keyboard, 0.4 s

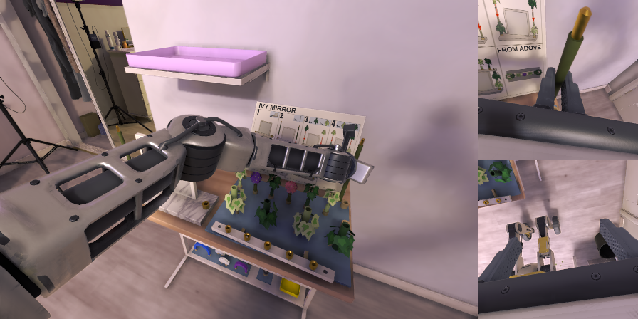R 405 100 129, 0 100 0, 93 0 -36, 110. L 331 345 465, 65 45 61, 68 0 -73, 10. Base. Head 21 35. Camera 514, 0 57 82, 100 0 0

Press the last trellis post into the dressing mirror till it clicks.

L> a31 r56 w7 q1 x4
